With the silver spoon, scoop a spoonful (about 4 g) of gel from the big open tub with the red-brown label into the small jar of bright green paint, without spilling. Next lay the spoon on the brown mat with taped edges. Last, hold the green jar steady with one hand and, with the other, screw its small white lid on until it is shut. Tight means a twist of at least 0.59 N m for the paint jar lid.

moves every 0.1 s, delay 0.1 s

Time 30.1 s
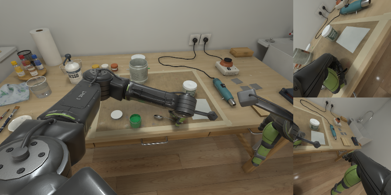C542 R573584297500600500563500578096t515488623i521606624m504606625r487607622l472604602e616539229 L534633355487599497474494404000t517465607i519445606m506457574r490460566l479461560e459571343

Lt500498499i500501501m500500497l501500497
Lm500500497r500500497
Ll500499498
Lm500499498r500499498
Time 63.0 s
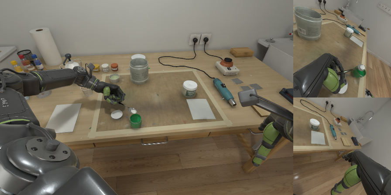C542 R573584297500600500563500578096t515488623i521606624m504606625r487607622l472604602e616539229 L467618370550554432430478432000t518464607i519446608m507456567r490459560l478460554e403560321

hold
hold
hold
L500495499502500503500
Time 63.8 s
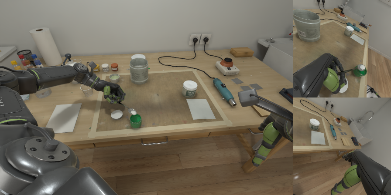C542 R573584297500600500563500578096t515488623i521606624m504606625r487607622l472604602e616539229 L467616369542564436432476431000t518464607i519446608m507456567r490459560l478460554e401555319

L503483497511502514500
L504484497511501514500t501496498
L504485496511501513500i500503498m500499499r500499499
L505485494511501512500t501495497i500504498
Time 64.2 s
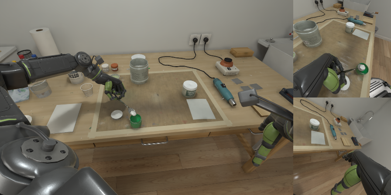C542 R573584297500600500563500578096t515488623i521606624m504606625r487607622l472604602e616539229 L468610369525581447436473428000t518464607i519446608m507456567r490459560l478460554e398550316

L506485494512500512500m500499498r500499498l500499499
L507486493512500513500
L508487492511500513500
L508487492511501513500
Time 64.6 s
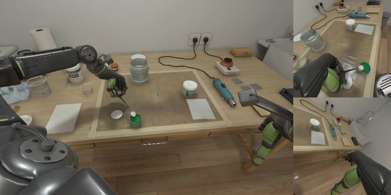C542 R573584297500600500563500578096t515488623i521606624m504606625r487607622l472604602e616539229 L469606368511591461440474424000t518464607i519446608m507455565r490458558l478459553e397548314

L509487491512501513500
L510488490512500513500
L511490490511500512500
L509492492509500510500
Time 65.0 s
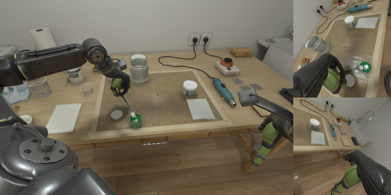C542 R573584297500600500563500578096t515488623i521606624m504606625r487607622l472604602e616539229 L472601365491597478445477420000t518464607i519446608m507455565r490458558l478459553e398549316

L506494494506500507500
L503496496
Lt500497498i500503498
Li500502499m500501501r500500501l501500501
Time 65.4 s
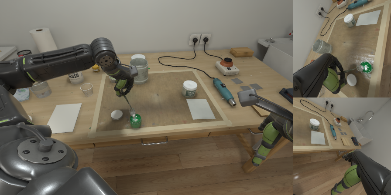C542 R573584298500600500563500578096t515488623i521606624m504606625r487607622l472604602e616539229 L474599363481597487448479417000t518464607i519446608m507455565r490458558l478459553e401553319

Lm500501502r500501502l501501501
hold
Lm500500502l500501501
hold
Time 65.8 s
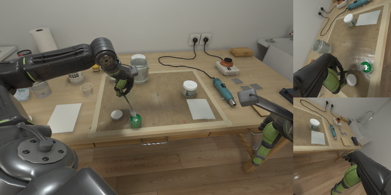C542 R573584297500600500563500578096t515488623i521606624m504606625r487607622l472604602e616539229 L474599363481597487448479417000t518464606i519446608m507456566r490459559l479460554e401553319

Lt501496498
L500499499501500501500i501503498
hold
L501499498500500500500
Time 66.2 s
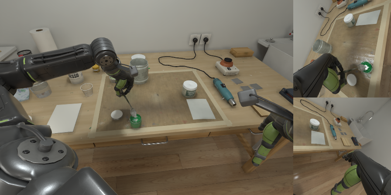C542 R573584297500600500563500578096t515488623i521606624m504606625r487607622l472604602e616539229 L474599363480597487448479417000t518464606i519445608m507456567r490459560l478460554e401553319

Lt500497499
L500498499
Lt500497498i500502499
hold
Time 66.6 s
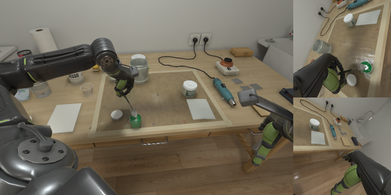C542 R573584297500600500563500578096t515488623i521606624m504606625r487607622l472604602e616539229 L475599363480597487448479417000t518464607i519446608m507456567r490459560l478460554e401553319

Lr500500501
hold
hold
Li500503499
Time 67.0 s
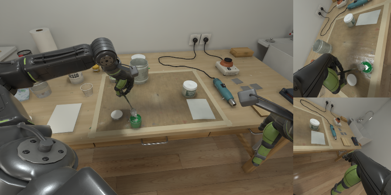C542 R573584297500600500563500578096t515488623i521606624m504606625r487607622l472604602e616539229 L474599363480597487448479417000t518464607i519446608m507456567r490459560l478460554e401553319

hold
Lt501496498r500500499
hold
hold
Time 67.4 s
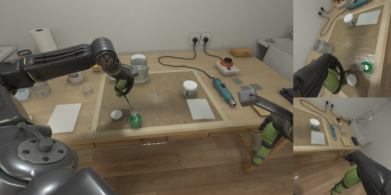C542 R573584297500600500563500578096t515488623i521606624m504606625r487607622l472604602e616539229 L474599363480597487448479417000t518464607i519446608m507456567r490459560l478460554e401553319

hold
hold
hold
hold
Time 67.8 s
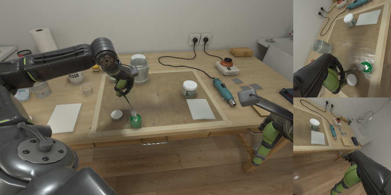C542 R573584297500600500563500578096t515488623i521606624m504606625r487607622l472604602e616539229 L474599363480597487448479417000t518464607i519446608m507456567r490459560l478460554e401553319

hold
hold
hold
hold
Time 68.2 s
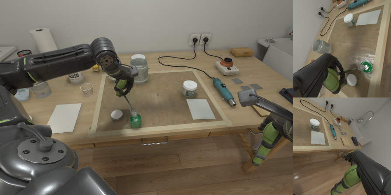C542 R573584297500600500563500578096t515488623i521606624m504606625r487607622l472604602e616539229 L474599363480597487448479417000t518464607i519446608m507456567r490459560l478460554e401553319

hold
hold
hold
hold
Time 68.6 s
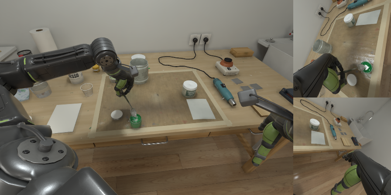C542 R573584297500600500563500578096t515488623i521606624m504606625r487607622l472604602e616539229 L474599363480597487448479417000t518464607i519446608m507456567r490459560l478460554e401553319

hold
hold
hold
hold
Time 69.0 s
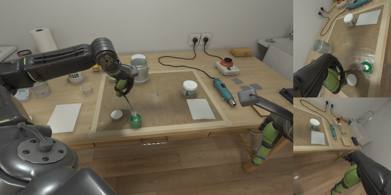C542 R573584297500600500563500578096t515488623i521606624m504606625r487607622l472604602e616539229 L474599363480597487448479417000t518464607i519446608m507456567r490459560l478460554e401553319

hold
hold
hold
hold
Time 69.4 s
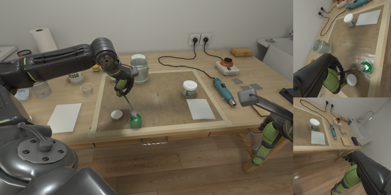C542 R573584297500600500563500578096t515488623i521606624m504606625r487607622l472604602e616539229 L474599363480597487448479417000t518464607i519446608m507456567r490459560l478460554e401553319

hold
hold
hold
hold
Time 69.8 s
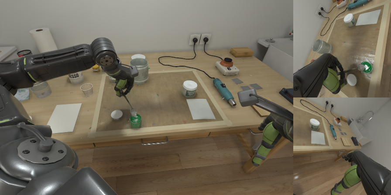C542 R573584297500600500563500578096t515488623i521606624m504606625r487607622l472604602e616539229 L474599363480597487448479417000t518464607i519446608m507456567r490459560l478460554e401553319

hold
hold
hold
hold
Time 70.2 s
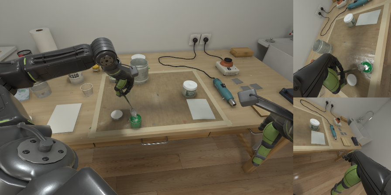C542 R573584297500600500563500578096t515488623i521606624m504606625r487607622l472604602e616539229 L474599363480597487448479417000t518464607i519446608m507456567r490459560l478460554e401553319

hold
hold
hold
Lt500496498i501503498
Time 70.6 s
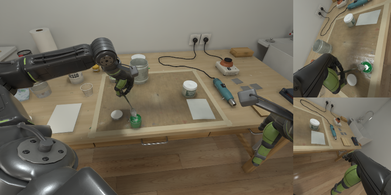C542 R573584297500600500563500578096t515488623i521606624m504606625r487607622l472604602e616539229 L474599363480597487448479417000t518464607i519446608m507456567r490459560l478460554e401553319

hold
hold
hold
hold
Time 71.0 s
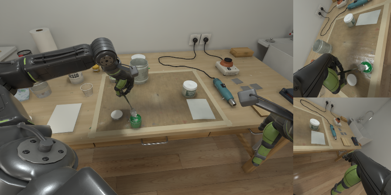C542 R573584297500600500563500578096t515488623i521606624m504606625r487607622l472604602e616539229 L474599363480597487448479417000t518464607i519446608m507456568r490459560l478460554e401553319

hold
Lt500497499
Li500502499
Lt500497498
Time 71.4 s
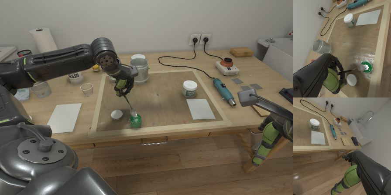C542 R573584297500600500563500578096t515488623i521606624m504606625r487607622l472604602e616539229 L474599363480597487448479417000t517464607i519446608m507456568r490459560l478460554e401553319

Lr500500501
Lt500496498
Lr499500500
Lt501496498
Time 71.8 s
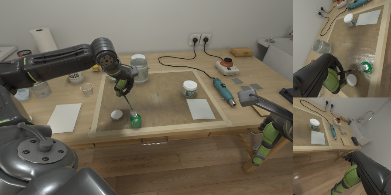C542 R573584297500600500563500578096t515488623i521606624m504606625r487607622l472604602e616539229 L474599363480597487448479417000t517464607i519446608m507456567r490459560l478460554e401553319

hold
hold
hold
Ll501499500
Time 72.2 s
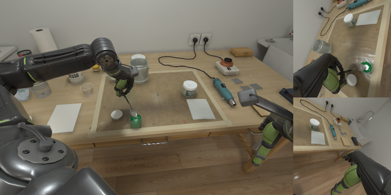C542 R573584297500600500563500578096t515488623i521606624m504606625r487607622l472604602e616539229 L474599363480597487448479417000t517464607i519446608m507456568r490459560l478460554e401553319

hold
hold
hold
hold
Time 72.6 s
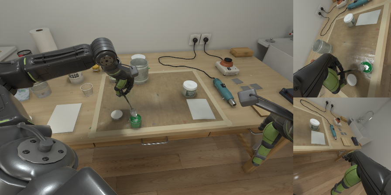C542 R573584297500600500563500578096t515488623i521606624m504606625r487607622l472604602e616539229 L474599363480597487448479417000t517464607i519446608m507456568r490459560l479459554e401553319

hold
hold
hold
hold
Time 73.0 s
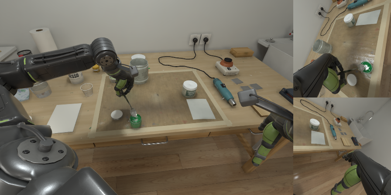C542 R573584297500600500563500578096t515488623i521606624m504606625r487607622l472604602e616539229 L474599363480597487448479417000t517464607i519446608m507456568r490459560l479459554e401553319

hold
hold
hold
hold
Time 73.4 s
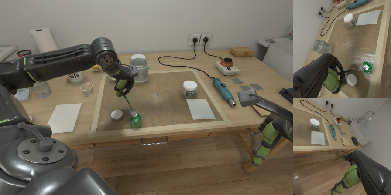C542 R573584297500600500563500578096t515488623i521606624m504606625r487607622l472604602e616539229 L474599363480597487448479417000t517464607i519446608m507456568r490459560l479459554e401553319

hold
hold
hold
hold
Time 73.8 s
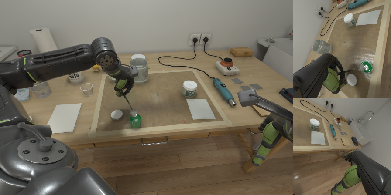C542 R573584297500600500563500578096t515488623i521606624m504606625r487607622l472604602e616539229 L474599363480597487448479417000t517464607i519446608m507456568r490459560l479459554e401553319

hold
hold
hold
hold
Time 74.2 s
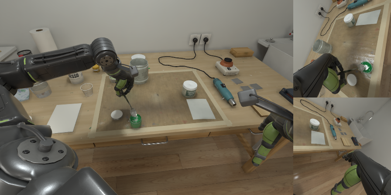C542 R573584297500600500563500578096t515488623i521606624m504606625r487607622l472604602e616539229 L474599363480597487448479417000t517464607i519446608m507456568r490459560l479459554e401553319

hold
hold
hold
hold
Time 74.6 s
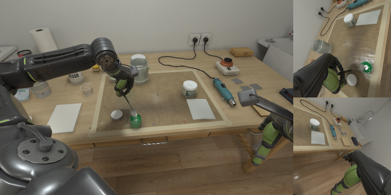C542 R573584297500600500563500578096t515488623i521606624m504606625r487607622l472604602e616539229 L474599363480597487448479417000t517464607i519446608m507456568r490459560l479459554e401553319

hold
hold
hold
hold
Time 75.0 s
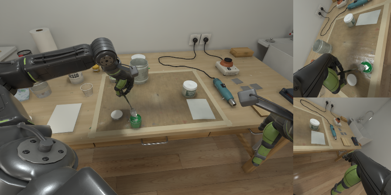C542 R573584297500600500563500578096t515488623i521606624m504606625r487607622l472604602e616539229 L474599363480597487448479417000t517464607i519446608m507456568r490459560l479459554e401553319

hold
hold
hold
hold
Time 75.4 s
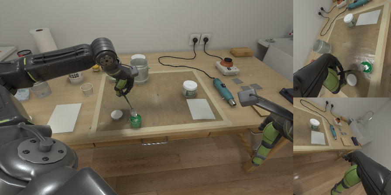C542 R573584297500600500563500578096t515488623i521606624m504606625r487607622l472604602e616539229 L474599363480597487448479417000t517464607i519446608m507456568r490459560l479459554e401553319

hold
hold
hold
hold
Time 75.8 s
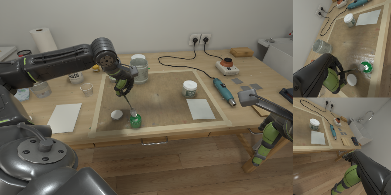C542 R573584297500600500563500578096t515488623i521606624m504606625r487607622l472604602e616539229 L474599363480597487448479417000t517464607i519446608m507456568r490459560l479459554e401553319

L500495498
L500490499500500499500
L501486503499500498500
L502487507497500497500
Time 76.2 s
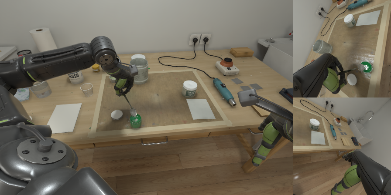C542 R573584297500600500563500578096t515488623i521606624m504606625r487607622l472604602e616539229 L474596363481597487448479417000t517464607i519446608m507456568r490459560l479459554e401553320

L502495514495500495500
L503504521494500493500
L505513527493500491500
L505519530491499489500e511510511
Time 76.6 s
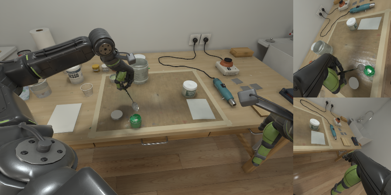C542 R573584298500600500563500578096t515488623i521606624m504606625r487607622l472604602e616539229 L476596371490597479445477419000t517464607i519446608m507456568r490459560l479459554e404557323

L505522531490499488500
L505521532491500488500
L505522530491500490500
L504521528492499491500t501496497
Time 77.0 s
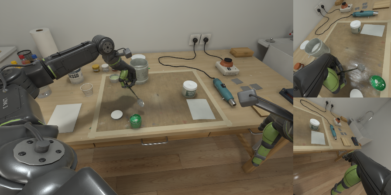C542 R573584297500600500563500578096t515488623i521606624m504606625r487607622l472604602e616540229 L479605383505594465442475423000t518464607i519446608m507456568r490459560l479459554e410562327

L503521522494499492500t501495497m500500499
L502521515496499494500i500504499r500499499l500500499
L500520507t501494497m500500498r500499498
L499518502500500499500t501495497i501503498l500500499
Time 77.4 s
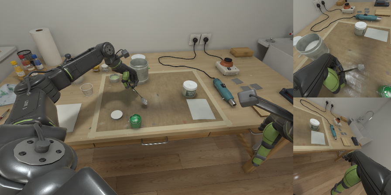C542 R573584297500600500563500578096t515488623i521606624m504606625r487607622l472604602e616539229 L481616393517588455439474425000t518464607i519446609m507456567r490458560l478459554e420571332

L497516502500500500500i501503498
L496515502
L496515502t500496498i500503499m500500501r500500501l501500501
L496514502m500500502
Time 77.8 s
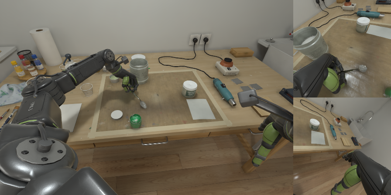C542 R573584297500600500563500578096t515488623i521606624m504606625r487607622l472604602e616539229 L479624394517587455439474425000t518464606i519445609m507456565r490458558l478459553e421574332

L496512502
L496511501r500501501
L497510501
L498508501
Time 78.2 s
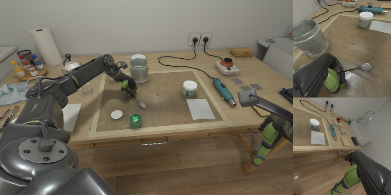C542 R573584297500600500563500578096t515488623i521606624m504606625r487607622l472604602e616539229 L478630396518588455439474425000t518463606i519445609m507456567r490459560l479459554e423576332

L499505500
L500502499
hold
hold
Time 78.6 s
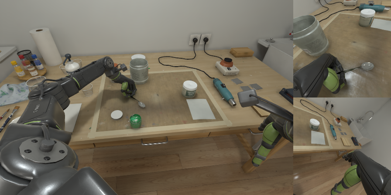C542 R573584297500600500563500578096t515488623i521606624m504606625r487607622l472604602e616539229 L477632396518588455439474425000t517463606i519445609m507456567r490459560l479459554e423577332

hold
Li501504497
Lt501496498r500499499
Lm500500499l500500499
